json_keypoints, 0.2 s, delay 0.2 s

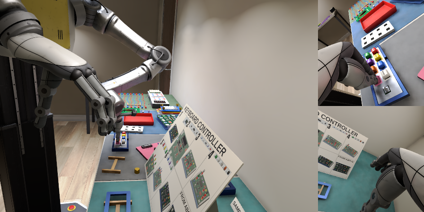R 625 -261 342, 4 2 -100, 91 41 5, 104, tips 9 -10 133, 25 112 135, 7 113 135, -11 113 131. L 294 205 43, -1 2 -100, 66 -75 -2, 0, tips 18 -46 135, 18 -57 136, 7 -47 72, -11 -44 63. Base. Camera 927 -482 480, -50 82 -28, 84 53 6
{"right": {"points": [619.4, -264.2, 461.6, 568.2, -286.5, 338.7, 681.0, -236.1, 344.8], "thumb": [8.8, -10.0, 133.1], "index": [24.9, 112.3, 134.9], "middle": [6.5, 112.7, 135.3], "ring": [-11.4, 113.1, 131.3]}, "left": {"points": [294.9, 202.4, 162.8, 300.2, 197.1, 42.6, 286.9, 212.0, 43.0], "thumb": [17.7, -46.0, 134.6], "index": [17.7, -57.2, 135.7], "middle": [6.7, -47.1, 72.2], "ring": [-10.8, -43.9, 63.4]}, "base": [0.0, 0.0, 0.000]}

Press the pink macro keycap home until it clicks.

{"right": {"points": [620.7, -263.3, 461.9, 569.5, -285.7, 339.0, 682.4, -235.4, 345.0]}, "left": {"points": [295.4, 203.7, 174.9, 302.4, 195.8, 54.7, 285.0, 215.2, 55.2], "thumb": [15.7, -32.7, 134.3], "index": [16.7, -68.4, 135.5], "middle": [6.7, -47.1, 76.3], "ring": [-10.8, -43.3, 70.1]}, "base": [0.0, -0.1, 0.000]}
